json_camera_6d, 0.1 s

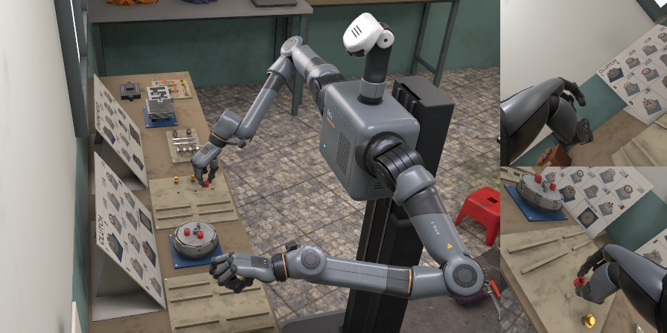R -154 51 1923, -3 84 54, -81 30 -51, 4, tips 16 32 123, 25 60 124, 6 44 65, -13 41 57. L -71 276 1308, -68 63 37, 73 54 42, 13, tips 17 -26 108, 26 -67 110, 6 -44 75, -13 -40 67. Base. Camera 1154, 4 -83 -55
{"right": {"position": [-0.154, 0.051, 1.923], "rotation": [0.590, 0.453, -0.669, -0.807, 0.298, -0.510], "gripper": 0.004, "thumb": [0.016, 0.032, 0.123], "index": [0.025, 0.060, 0.124], "middle": [0.006, 0.044, 0.065], "ring": [-0.013, 0.041, 0.057]}, "left": {"position": [-0.071, 0.276, 1.308], "rotation": [-0.069, -0.557, 0.828, 0.728, 0.540, 0.424], "gripper": 0.013, "thumb": [0.017, -0.026, 0.108], "index": [0.026, -0.067, 0.110], "middle": [0.006, -0.044, 0.075], "ring": [-0.013, -0.040, 0.067]}, "base": [0.000, 0.000, 0.000]}

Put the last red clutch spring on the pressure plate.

{"right": {"position": [-0.154, 0.049, 1.887], "rotation": [0.502, 0.482, -0.718, -0.864, 0.248, -0.438], "gripper": 0.000, "thumb": [0.018, 0.039, 0.121], "index": [0.024, 0.054, 0.122], "middle": [0.006, 0.045, 0.064], "ring": [-0.013, 0.042, 0.056]}, "left": {"position": [-0.070, 0.276, 1.308], "rotation": [-0.069, -0.557, 0.827, 0.728, 0.539, 0.424], "gripper": 0.013, "thumb": [0.017, -0.026, 0.108], "index": [0.026, -0.067, 0.109], "middle": [0.006, -0.044, 0.075], "ring": [-0.013, -0.040, 0.066]}, "base": [0.000, 0.000, 0.000]}
